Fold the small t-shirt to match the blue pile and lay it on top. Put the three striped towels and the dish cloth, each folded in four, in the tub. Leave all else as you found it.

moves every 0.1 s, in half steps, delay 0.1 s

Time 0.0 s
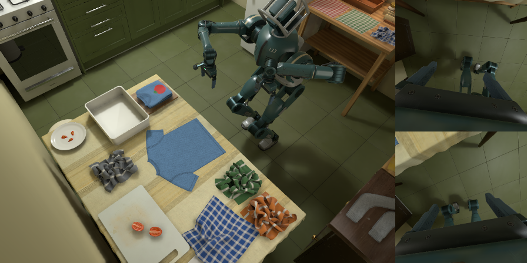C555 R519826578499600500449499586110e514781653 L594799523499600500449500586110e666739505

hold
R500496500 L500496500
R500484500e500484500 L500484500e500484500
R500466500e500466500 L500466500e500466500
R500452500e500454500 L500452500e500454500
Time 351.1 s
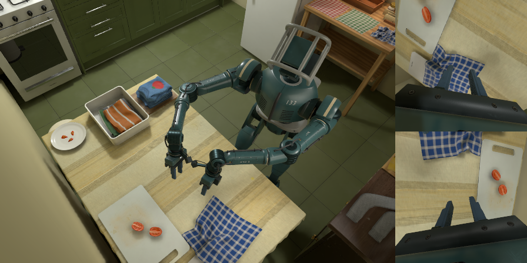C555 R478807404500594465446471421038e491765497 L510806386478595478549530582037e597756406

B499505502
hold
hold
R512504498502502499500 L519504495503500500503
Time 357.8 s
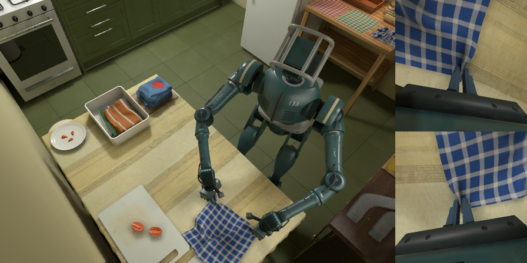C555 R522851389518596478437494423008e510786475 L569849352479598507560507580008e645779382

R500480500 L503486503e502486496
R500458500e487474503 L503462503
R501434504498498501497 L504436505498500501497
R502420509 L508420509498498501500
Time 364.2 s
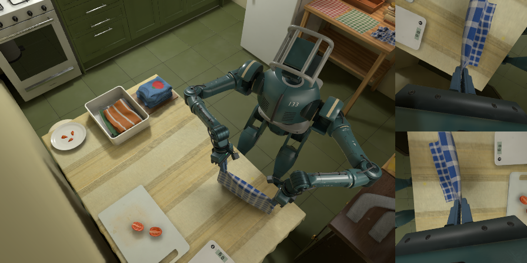C555 R532795405513595472439485422005e497761487 L582795368474597500557515581005e668755380

R472554461 L474554462
R477556467500502500500 L477558467
R481560471 L480560473500500500500
R486556477502500499500 L485556479
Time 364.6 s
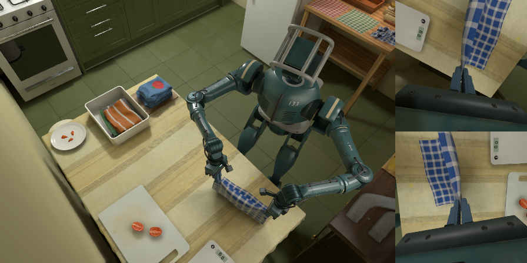C555 R525807395513595472439485422005e500766483 L575807358474597500557515581005e661760379

R490548485 L488548486500500500500
R494536492 L494536492500500500500
R496526495 L496526495
R499514496 L499514496
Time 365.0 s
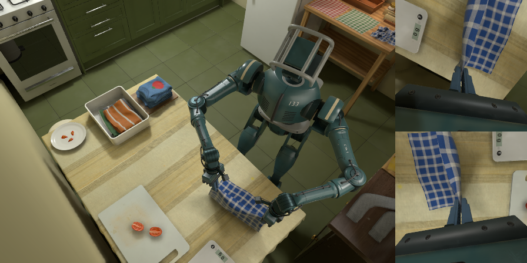C555 R523818392513595473439486422005e502771481 L572817355474597501557515581005e658764379

hold
hold
hold
hold
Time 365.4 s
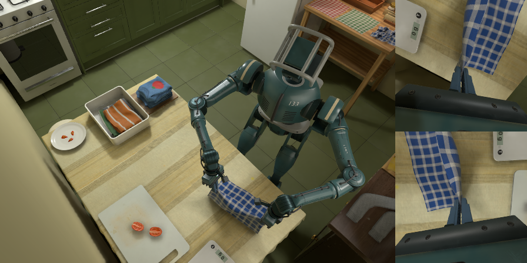C555 R523820391513595472439486422005e502772480 L572819354474597500557515581005e657765379

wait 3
R501502502 L501502502502500499500
R507508512503500497500 L505508509505502496500
R515516524508500494500 L511516519506506495500
R522526536509500492500e490508516 L516526528508508494500e506504501
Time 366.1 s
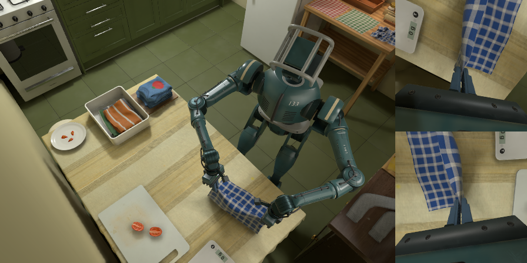C555 R523820392514595473439487422005e502772481 L572820355476597502558513581005e657765379

R526534544509500492500 L521534535511506491500e506506501
R527538545509500492500 L524536538511506491500
R529540544511500491500 L525540539511506491500
R528542539511500494500 L525542536511506494500
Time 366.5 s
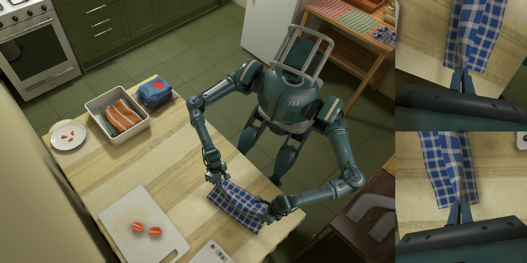C555 R529828402520596480438496422005e500775485 L577827363482598510563504578005e659767379

R526544538511500494500 L524544535511506494500
R524544538508500494500 L521544532508504494500
R521546535506500495500 L518546532506504495500
R517544527505500496500 L516544526
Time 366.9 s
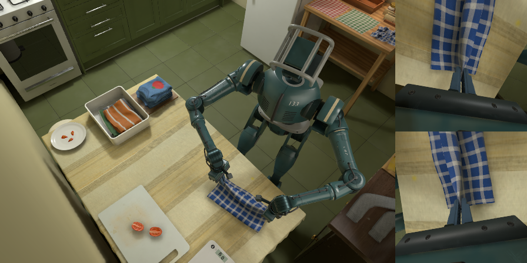C555 R535838410524596486438504422005e499780488 L582837370487598517565496576005e661771380

R513540518 L511540517503502497500
R506532511502500499500 L508532509
R504524505 L504522505
R501512502 L501512502
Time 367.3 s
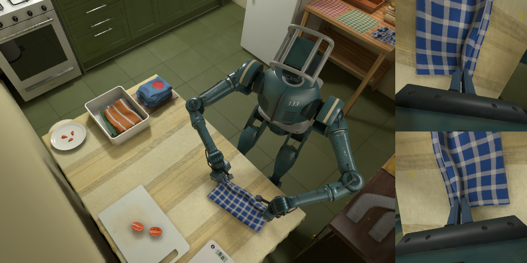C555 R537845413525596488438506422005e499785491 L584845373488598519566494575005e662775380

L500504500
R500500500
hold
R500500500500500500531 L500500500500500500531
hold
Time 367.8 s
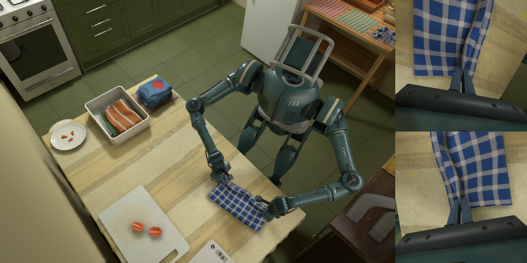C555 R537846413525596488438506422005e499786491 L584846373488598519566494575005e662776381

R501500502 L501500502
hold
hold
hold
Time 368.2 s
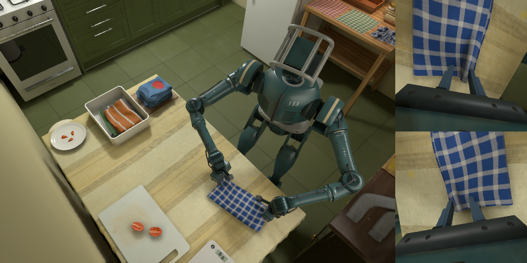C555 R537846413525596488438506422035e499786491 L584846374488598519566494575034e662776381

hold
R501500502 L501500502e499492498
R503500503 L503500503
R504500505 L501500504
R504500505 L504500505
